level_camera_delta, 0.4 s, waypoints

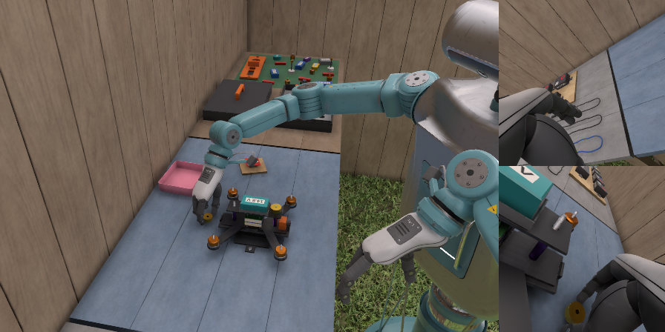R -104 728 851, -1 100 0, -55 0 -83, 20, tips 15 22 125, 15 71 126, 7 43 71. L 207 517 444, 0 100 0, 97 0 25, 96, tips 15 12 123, 21 -106 124, 4 -106 125. Base. Camera 744, 0 55 83, 100 -1 0

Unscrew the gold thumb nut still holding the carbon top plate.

R500481500500500500501t500499500i500499500m499500502
